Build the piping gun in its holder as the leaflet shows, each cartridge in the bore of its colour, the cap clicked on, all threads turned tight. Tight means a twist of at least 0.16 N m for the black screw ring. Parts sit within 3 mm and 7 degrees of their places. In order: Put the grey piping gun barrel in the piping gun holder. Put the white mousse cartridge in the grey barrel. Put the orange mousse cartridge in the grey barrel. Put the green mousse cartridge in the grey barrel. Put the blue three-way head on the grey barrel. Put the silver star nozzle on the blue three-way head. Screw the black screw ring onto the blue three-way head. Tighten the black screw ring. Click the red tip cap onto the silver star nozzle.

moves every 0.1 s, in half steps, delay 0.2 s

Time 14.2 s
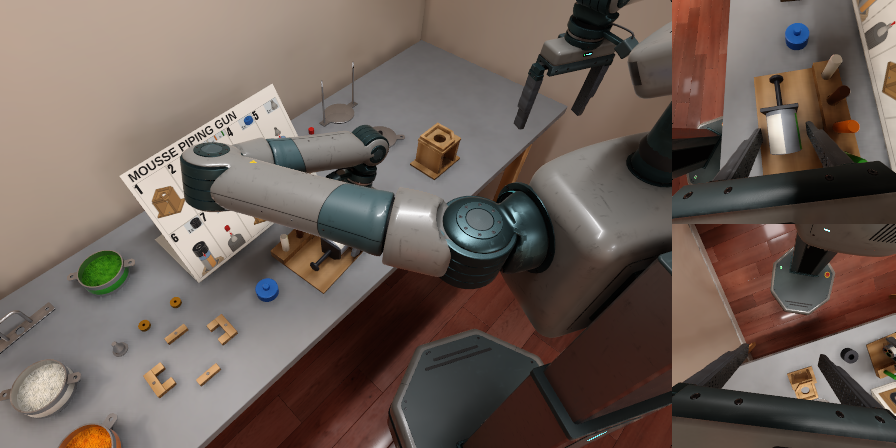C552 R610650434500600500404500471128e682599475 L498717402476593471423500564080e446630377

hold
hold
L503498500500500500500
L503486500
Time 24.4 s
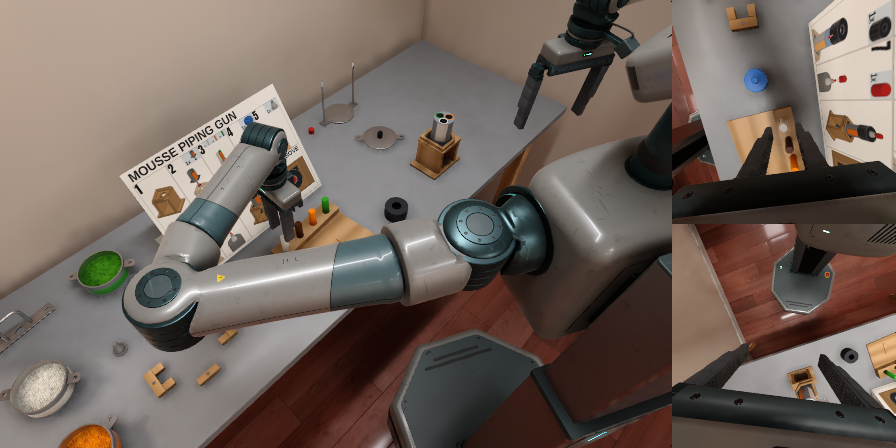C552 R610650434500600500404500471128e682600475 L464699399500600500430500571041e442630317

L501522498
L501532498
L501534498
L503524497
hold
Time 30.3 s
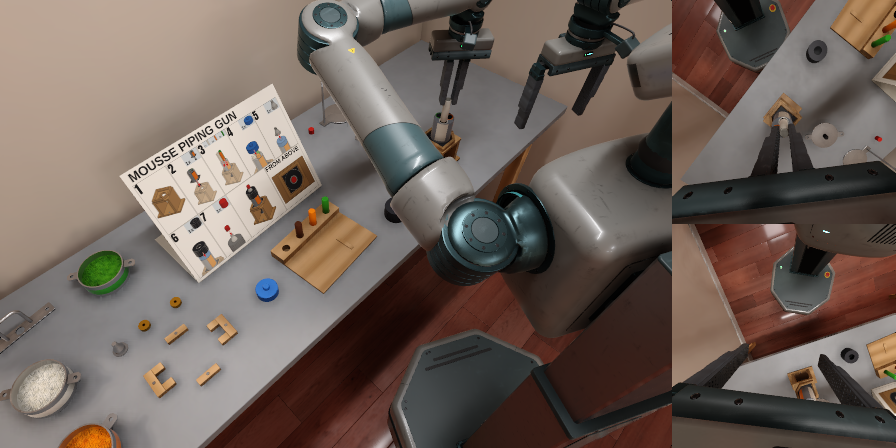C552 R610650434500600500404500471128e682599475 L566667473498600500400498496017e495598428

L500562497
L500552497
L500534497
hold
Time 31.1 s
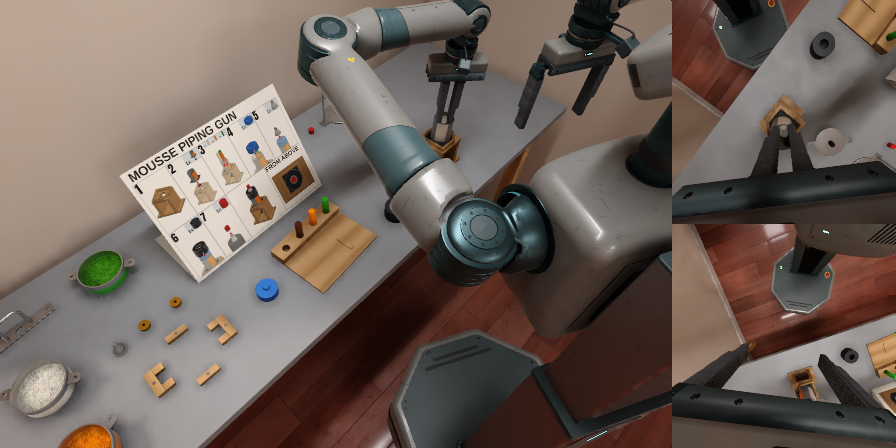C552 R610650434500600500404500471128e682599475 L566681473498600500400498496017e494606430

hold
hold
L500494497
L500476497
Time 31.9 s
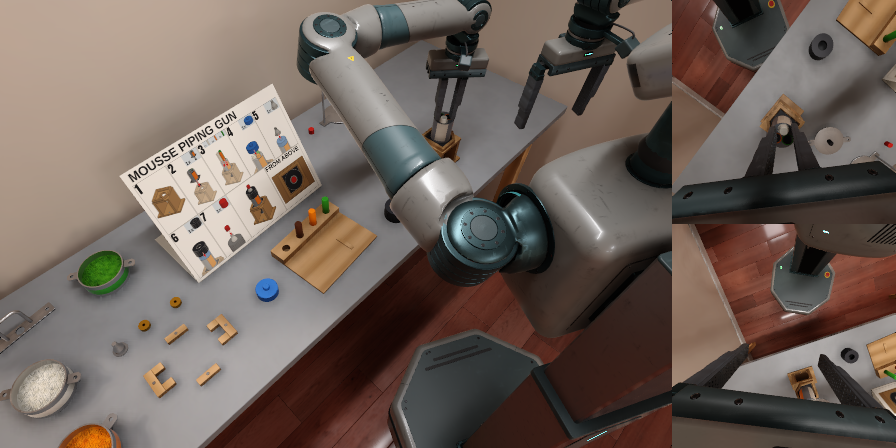C552 R610650434500600500404500471128e682599475 L566677473498600500400498496027e494604430

L392498430498514499500e400504426
L383520423498514499500
L381530421498514499503
L381532421500514500500
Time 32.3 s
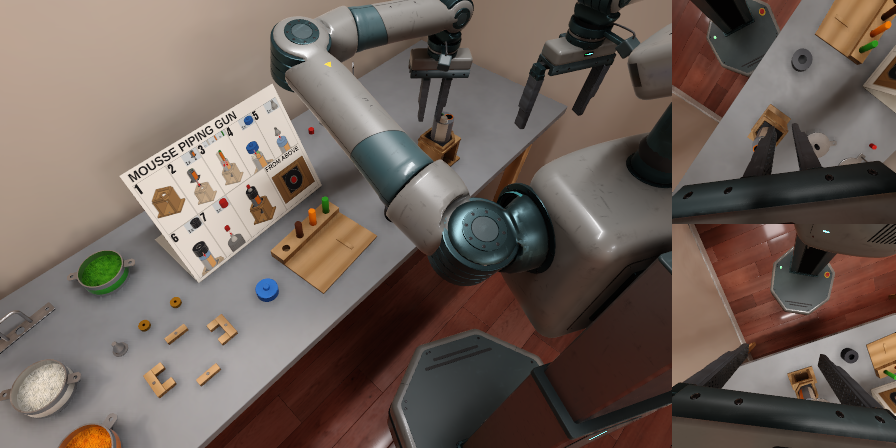C552 R610650434500600500404500471128e682599475 L552674464498600500400498501030e483602421

L382532420500514500500
L381532419500514500500e407534389
L381534419497514500504e412532383
L379534420497514500500
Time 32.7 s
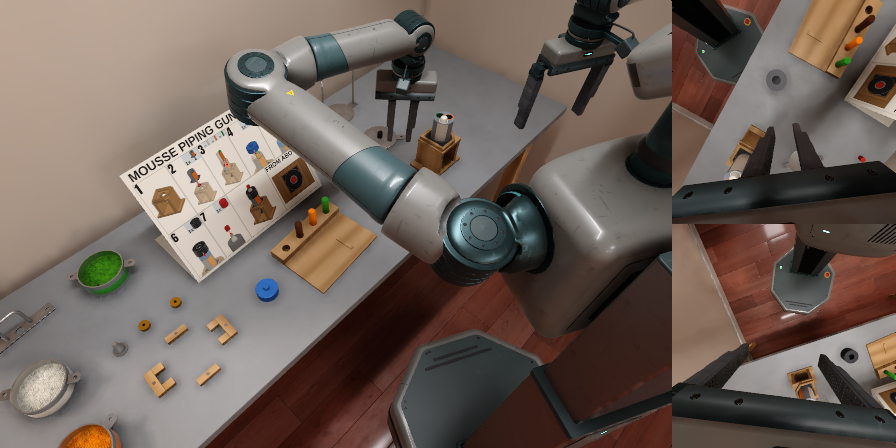C552 R610650434500600500404500471128e682599475 L533679452499600501400499509033e466607406

L381532421499514502500
L382532420499514502500
L382532420500514500503
L382534420500514500500
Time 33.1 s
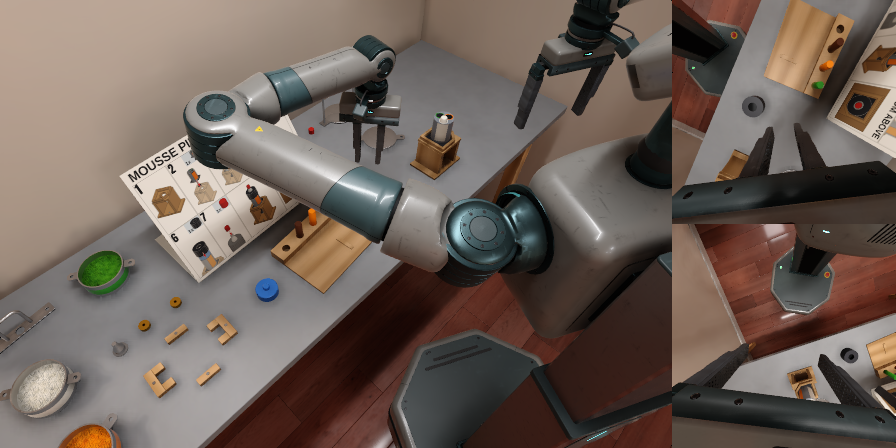C552 R610650434500600500404500471128e682599475 L513685440499600500401499517037e452612386

L381532421500514500500
L384534424499514502500e469534364
L393534429499512502500e480528378
L420540446499510502500
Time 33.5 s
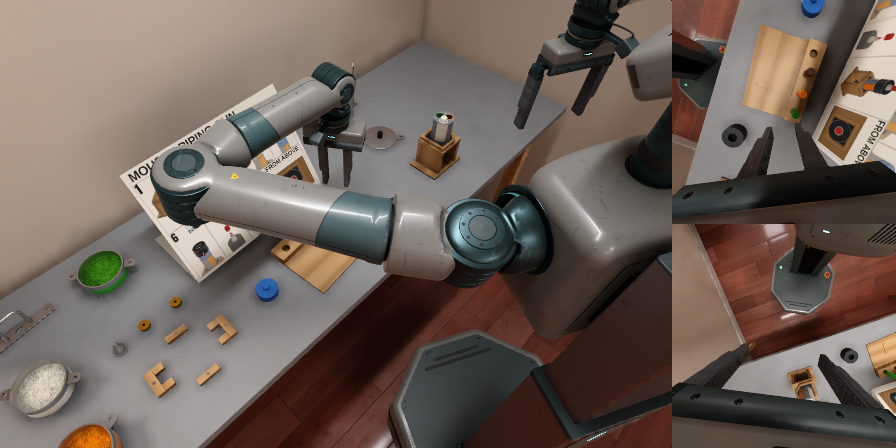C552 R610650434500600500404500471128e682599475 L494690427500600500403500525040e443620363

L451542465
L478532482
L493518492
hold
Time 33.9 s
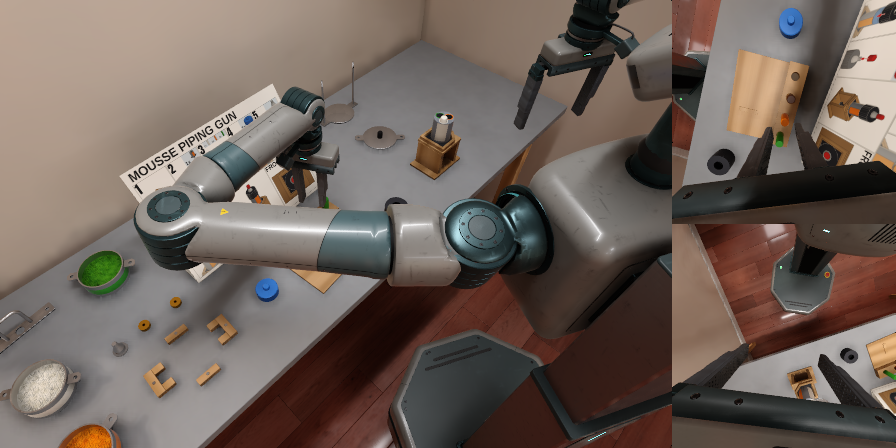C552 R610650434500600500404500471128e682599475 L481697419500600500405500530040e440624346

hold
hold
L501498498
hold
L503506500
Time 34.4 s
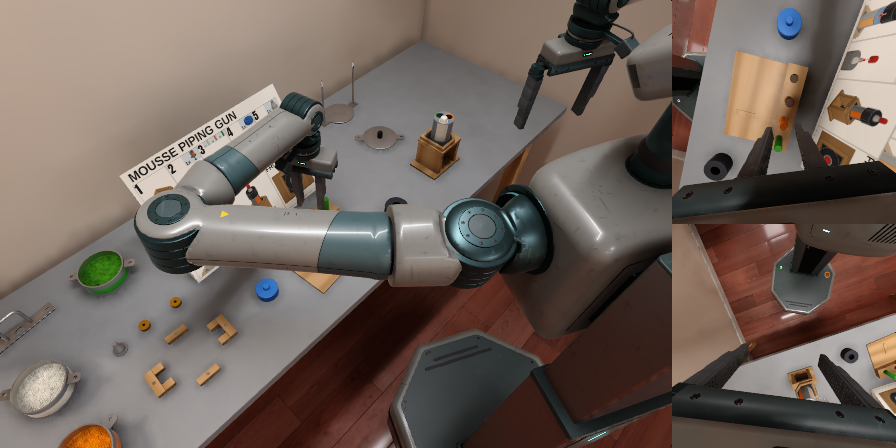C552 R610650434500600500404500471128e682599475 L480699419500600500405500530040e440625344

L503520500
L504532501
L503538503
L502532501
L503520500
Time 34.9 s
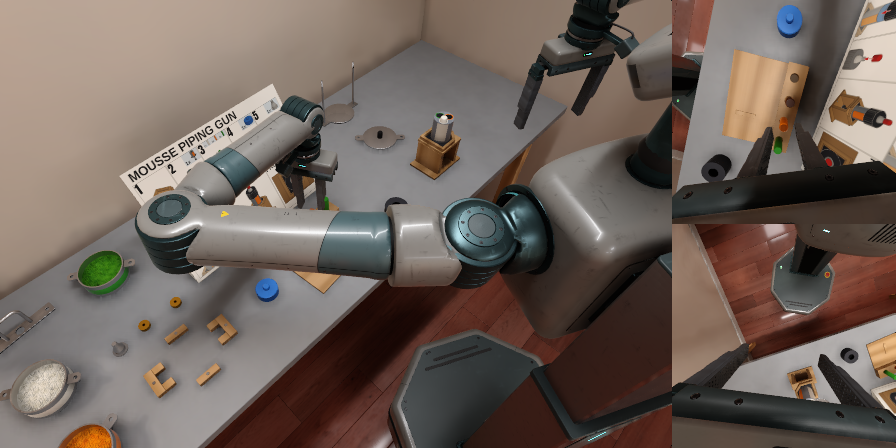C552 R610650434500600500404500471128e682599475 L481701419500600500405500530040e440626345

hold
hold
hold
L503498500500500500473
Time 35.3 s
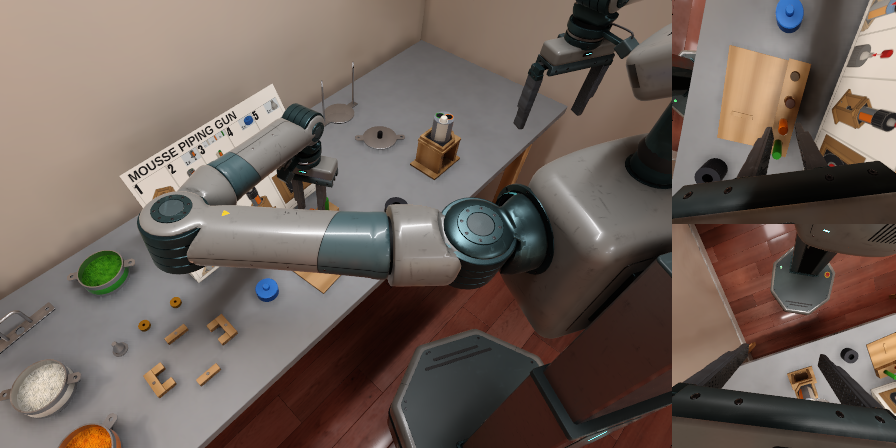C552 R610650434500600500404500471128e682599475 L481706419500600500405500530040e440627346

hold
hold
hold
L501494498
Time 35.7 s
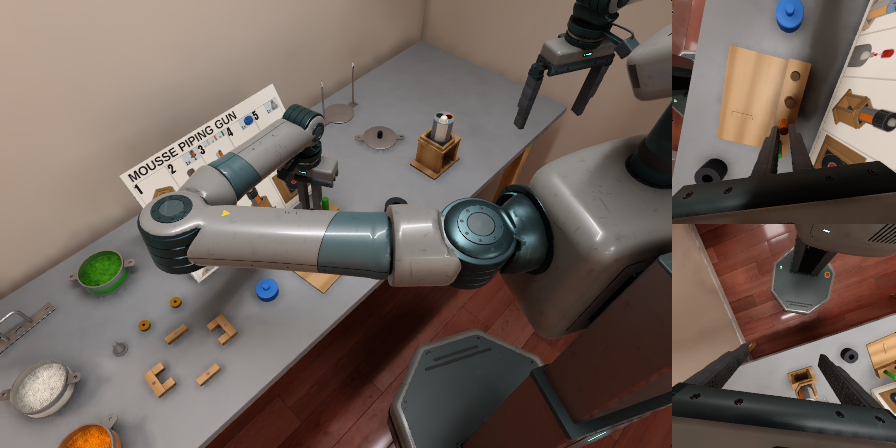C552 R610650434500600500404500471128e682599475 L481706419500600500405500530017e440627346

L501478498
L501454498
L503420500
L506390499
L509370502e504458511
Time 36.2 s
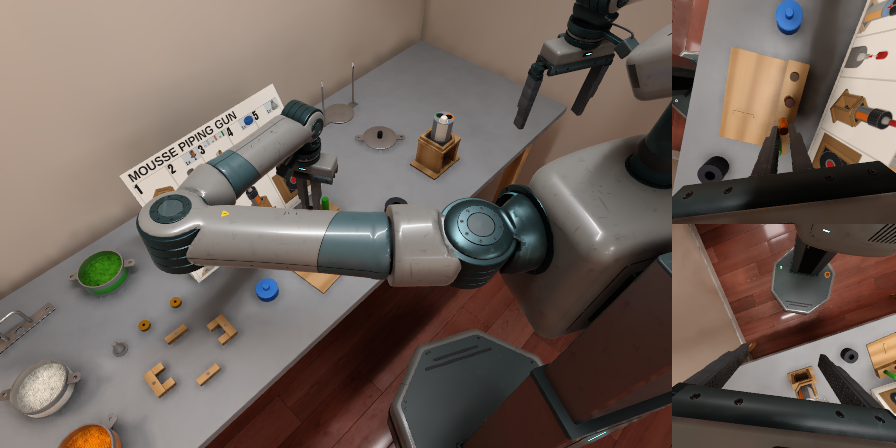C552 R610650434500600500404500471128e682599475 L480702419500600500405500530017e440627345

L515360507e505448519
L530360517
L547368528
L568384543
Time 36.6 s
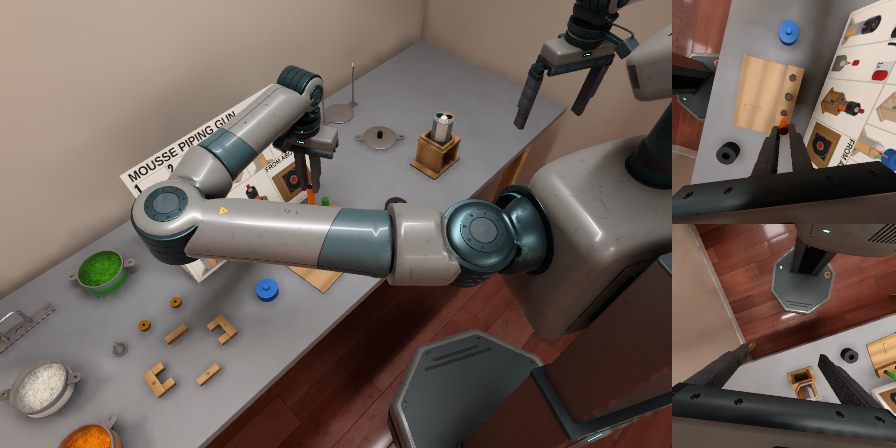C552 R610650434500600500404500471128e682599475 L482682420500600500405500530017e440621346

L587404555
L604428566
L614450572e544442626
L620468574e552450630
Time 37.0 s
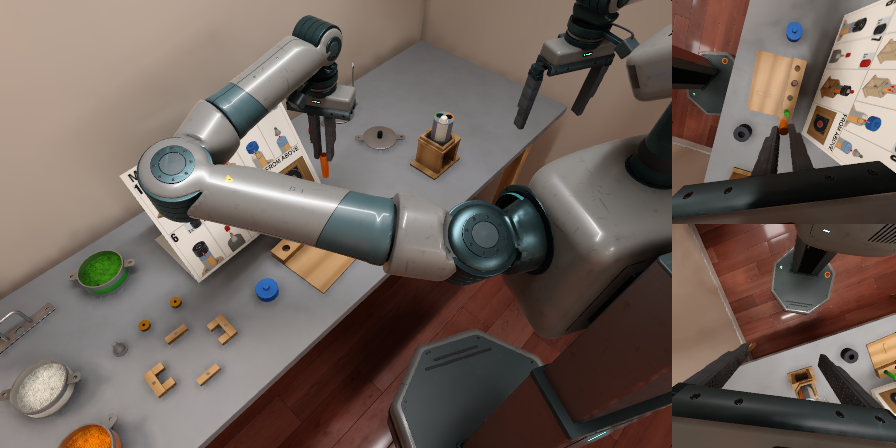C552 R610650434500600500404500471128e682599475 L492664427499600500405500530017e443611357

L623482577e560452629
L626490577
L625492578
L625492578
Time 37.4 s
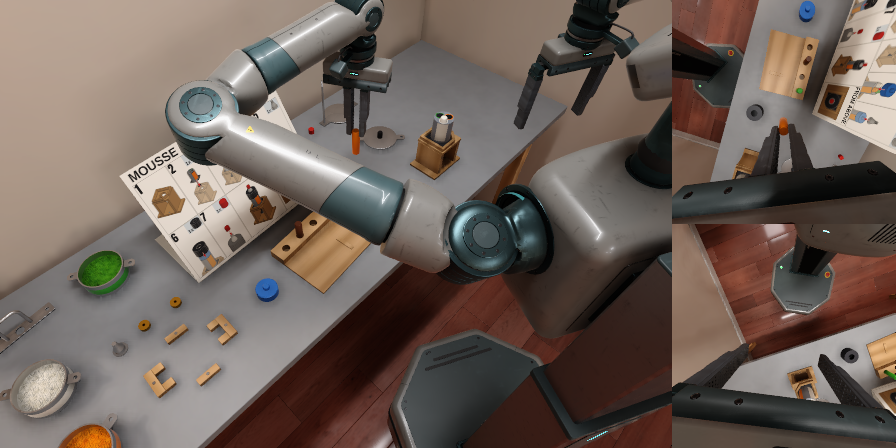C552 R610650434500600500404500471128e682599475 L511659439499600499405499530017e450602378

L625492578
L625492578e591478613
L625492578e598480608
L625492578e603480602
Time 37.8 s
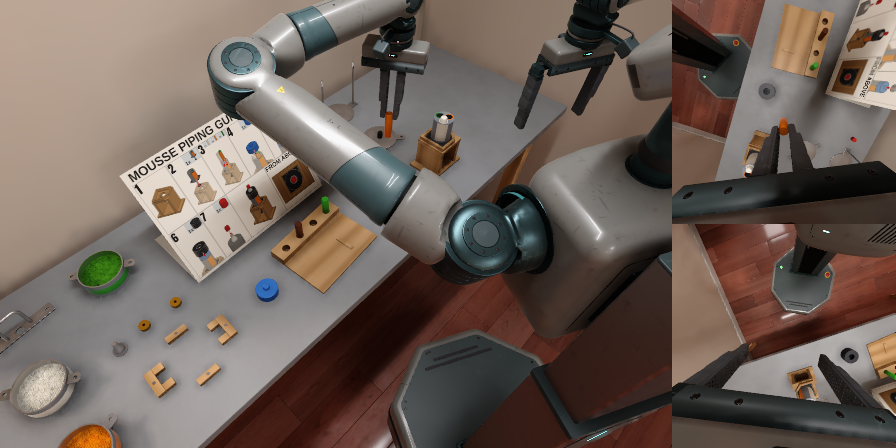C552 R610650434500600500404500471128e682599475 L530658452499600499405500530017e463597398

L625494578e608484595
L625494578
L620496577
L613510571
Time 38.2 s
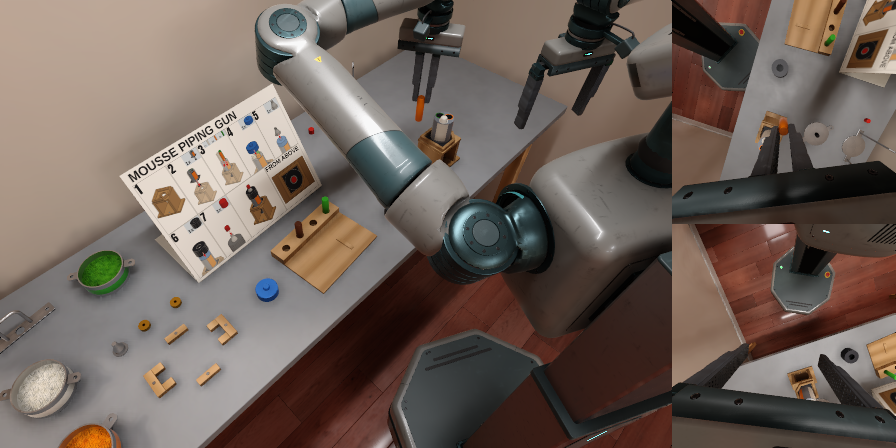C552 R610650434500600500404500471128e682599475 L550657465499600499405500530017e479594415

L599528562
L567546541
L536550522e531528528
L512538507e510520513
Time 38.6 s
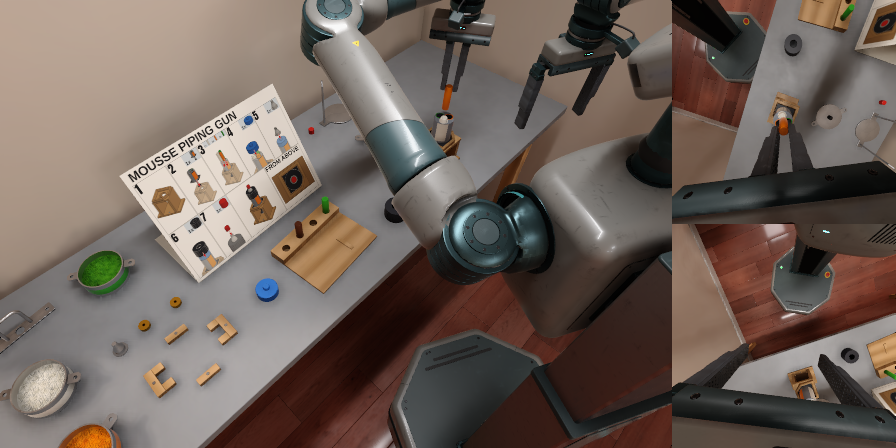C552 R610650434500600500404500471128e682599475 L568659477499600499405500530017e497594427

L503520500
hold
hold
hold
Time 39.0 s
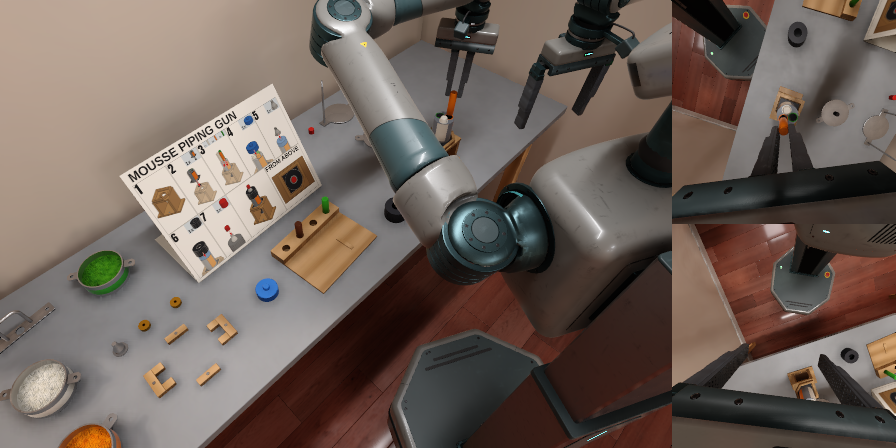C552 R610650434500600500404500471128e682599475 L570665479500600500405500530017e501597431

hold
L501506496
L499514494500500503500
L499526494
L499536494
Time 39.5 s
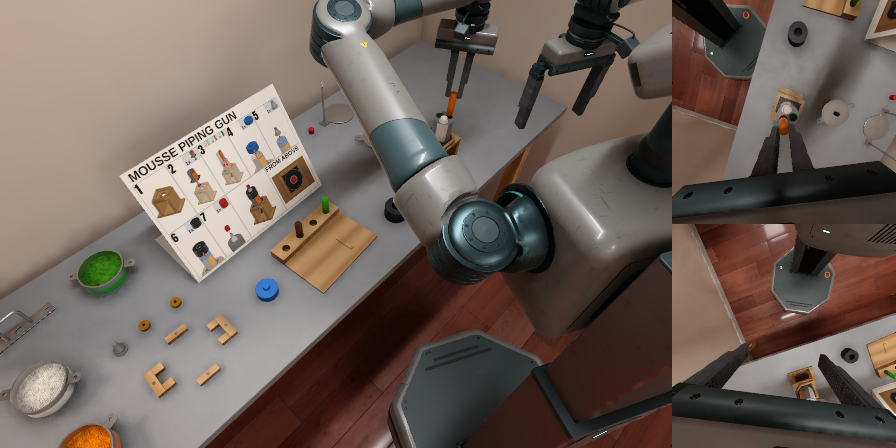C552 R610650434500600500404500471128e682599475 L571666479500600500405500530017e501597431

L501550496
L500562497
L500560497
L500552497
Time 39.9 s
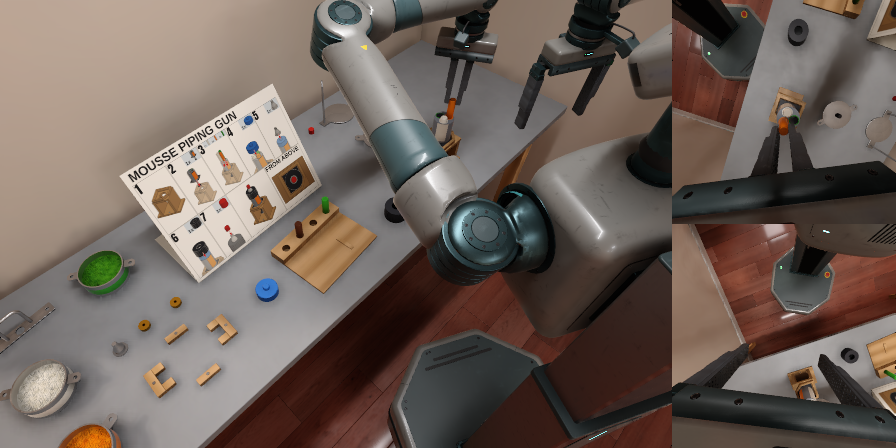C552 R610650434500600500404500471128e682599475 L571671478498600500405498530017e501600432

L500532497
hold
hold
hold
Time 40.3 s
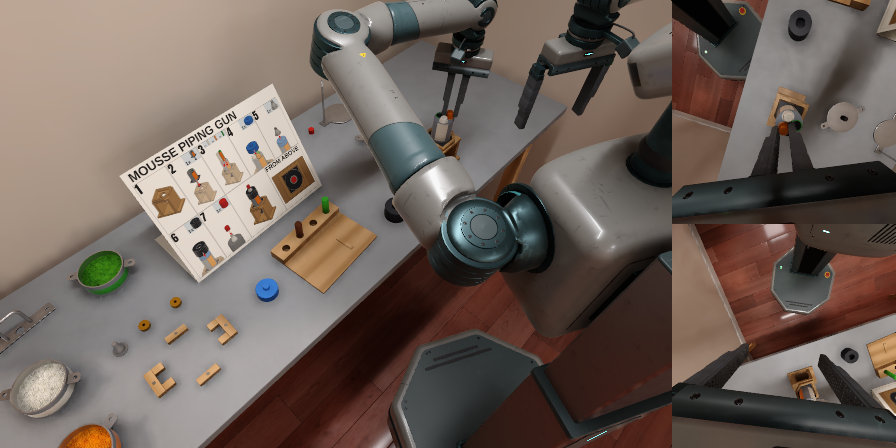C552 R610650434500600500404500472128e682599475 L571680478498600499405499530017e500605433

hold
L500500497500500500510
hold
hold
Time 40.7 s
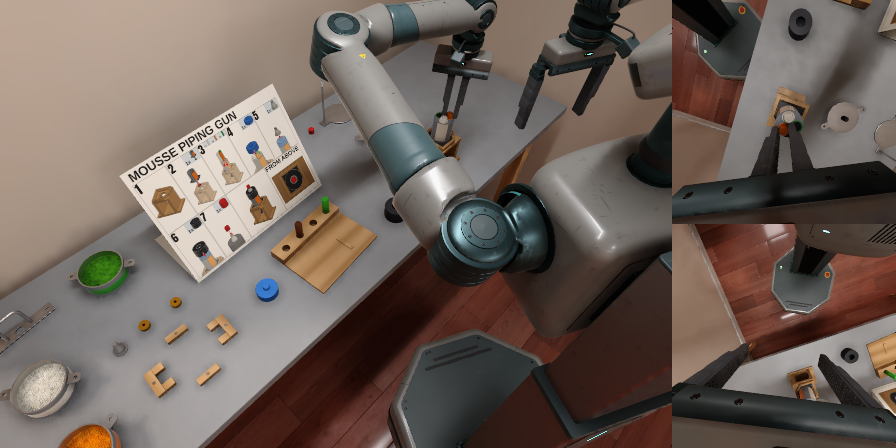C552 R610650434500600500404500471128e682599475 L571681478498600500405498530017e500606433

hold
L500494497
L500478497e501486496
L494460495e495478491
L471448482e475468477
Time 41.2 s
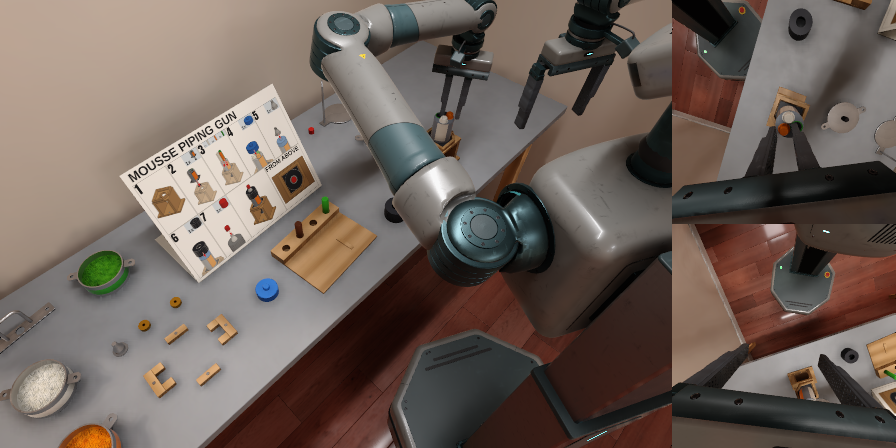C552 R610650434500600500404500471128e682599475 L571681478498600500405498530027e500606433

L445450466500500500503
L416472448
L398500435
L387520429
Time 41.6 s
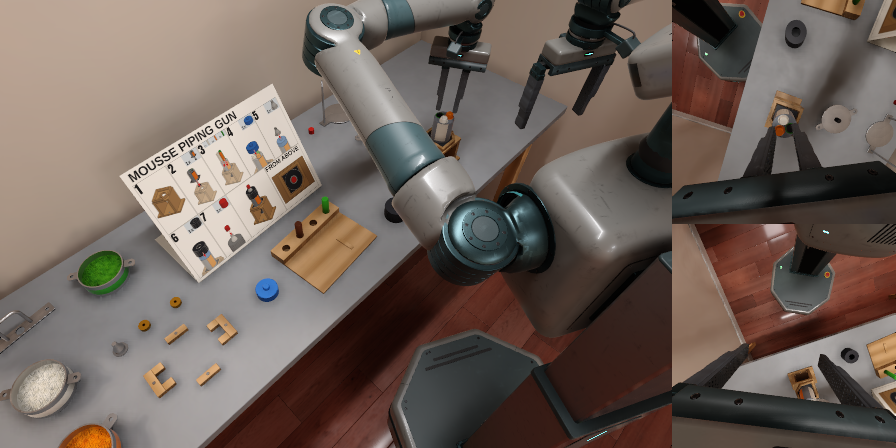C552 R611650434500600500404500471128e682599475 L566674475498600500405498530030e497601430

L383530428498500499503e391524422
L383532425e393528416
L383534425e398528410
L386534425e404530406
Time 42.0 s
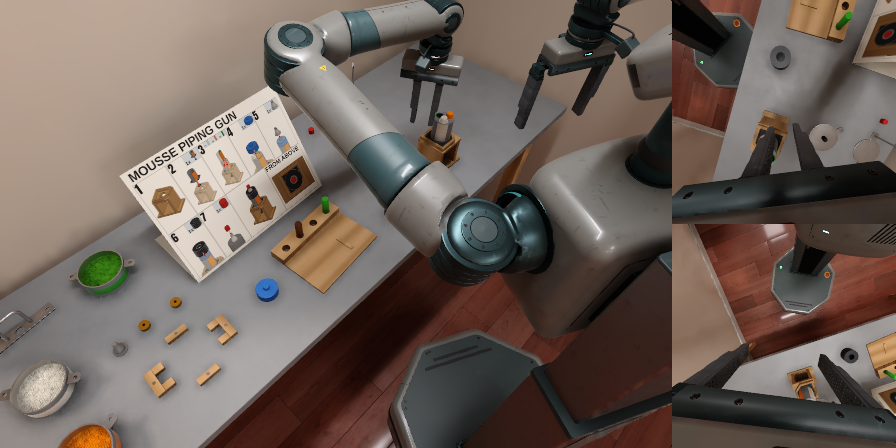C552 R610650434500600500404500471128e682599475 L548676465499600500405499530033e481603419

L384534427500500500504e409532400
L384534427e414532394
L384534427e419532388
L384534427
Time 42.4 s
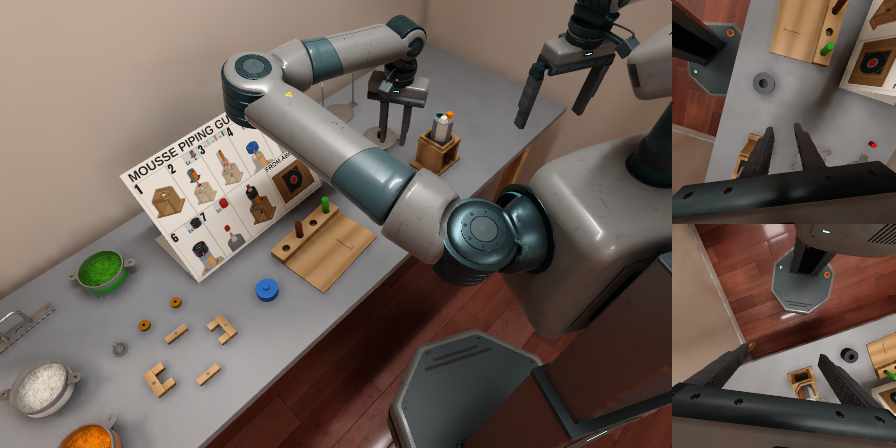C552 R610650434500600500404500471128e682599475 L529682453499600500405499530037e464607404

L384532427498500499503
L386532428
L386534428
L390536429
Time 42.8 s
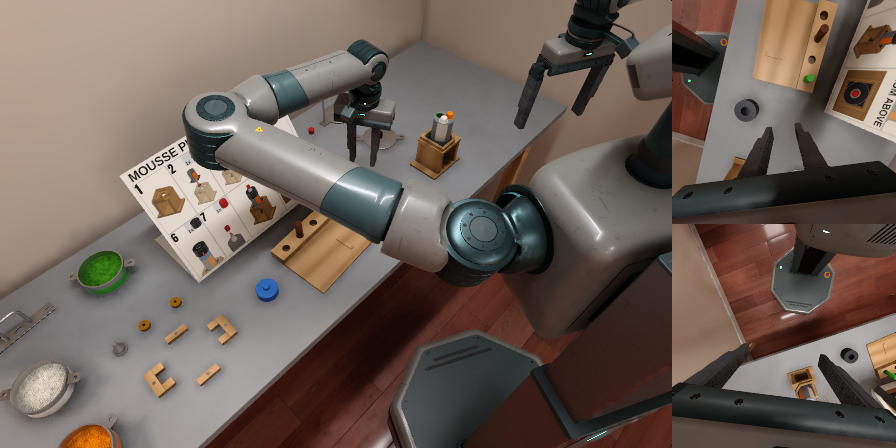C552 R610650434500600500404500471128e682599475 L510688442500600500405500530040e451612385

L399536434
L425540449e479524421
L454542468
L480532484
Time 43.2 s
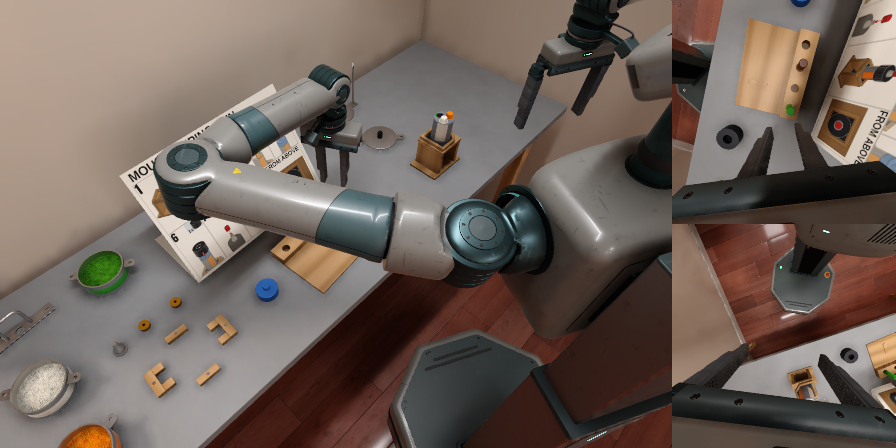C552 R610650434500600500404500471128e682599475 L493694431501600500405501530040e443619365

hold
hold
L501500498
hold
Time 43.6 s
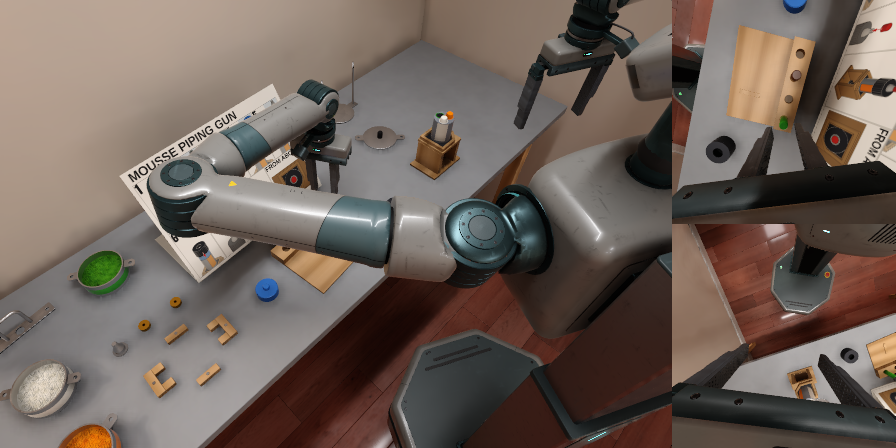C552 R610650434500600500404500471128e682599475 L489699429500600500405500530040e442622358

hold
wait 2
L504496501
hold
L506496499
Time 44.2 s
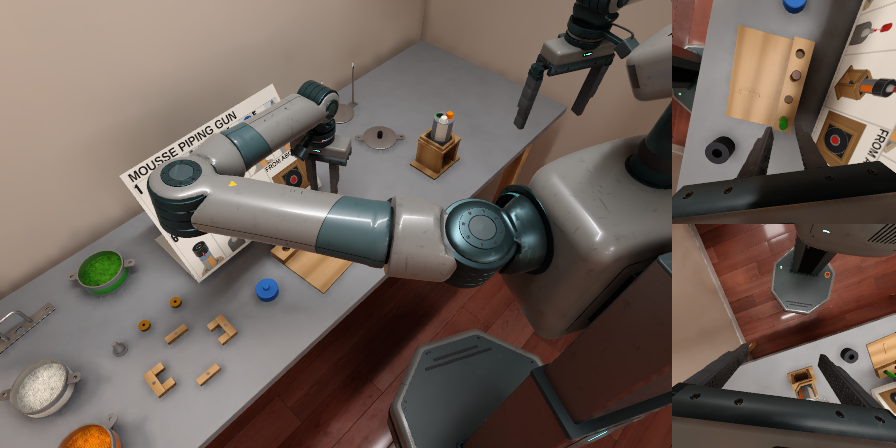C552 R610650434500600500404500471128e682599475 L489699429500600500405500530040e442622358

hold
hold
L503498500
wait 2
L501512498
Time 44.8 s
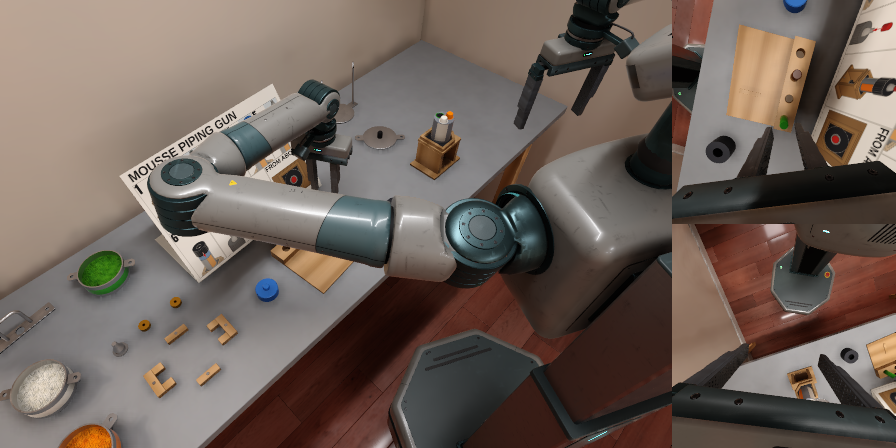C552 R610650434500600500404500471128e682599475 L489699429500600500405500530040e442622359

L501526498
L501536498
L501536498
L501526498
L501514498
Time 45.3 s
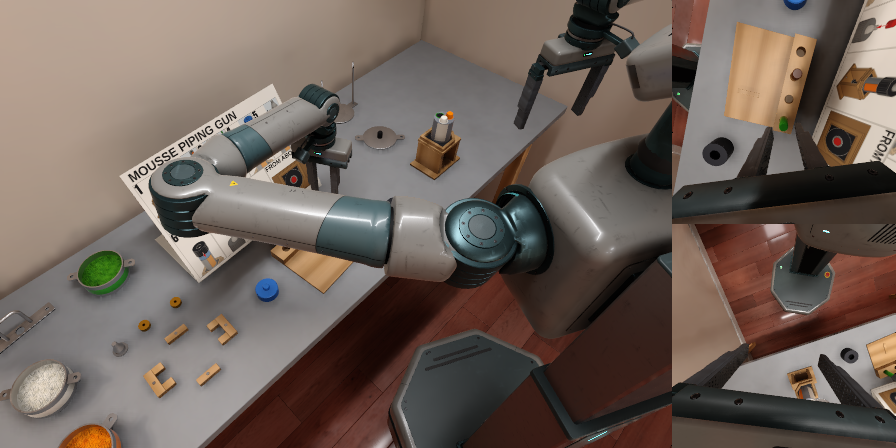C552 R610650434500600500404500471128e682599475 L489702429500600500405500530040e442623359

hold
hold
hold
L503498500499500502473
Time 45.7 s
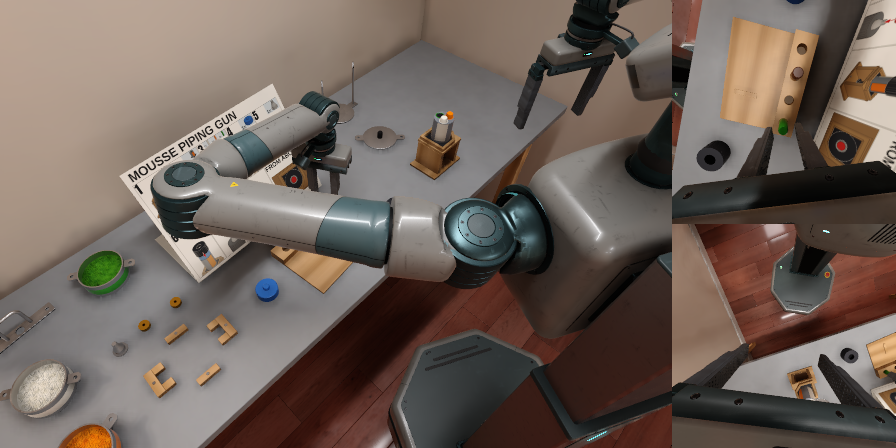C552 R610650434500600500404500471128e682599475 L489706429500600500405500530040e442624360

hold
hold
hold
L503486497
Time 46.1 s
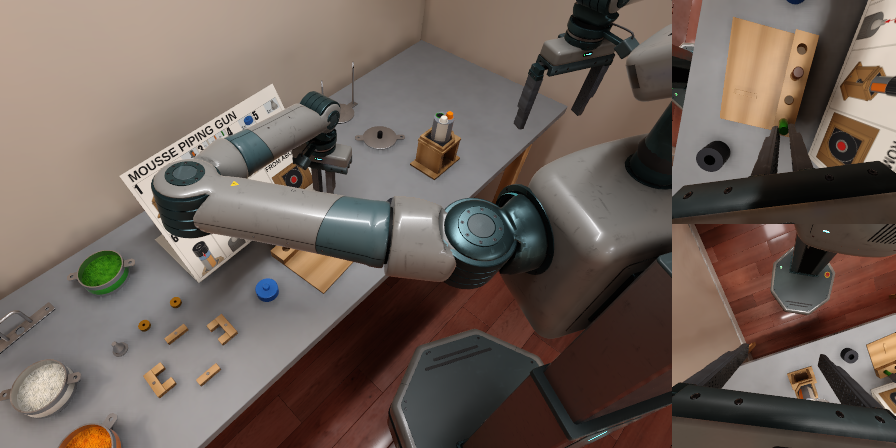C552 R610650434500600500404500471128e682599475 L489706429500600499405500530017e442624360

L503466497
L506436499
L512406504500496500500
L529390518500490500500e508452525
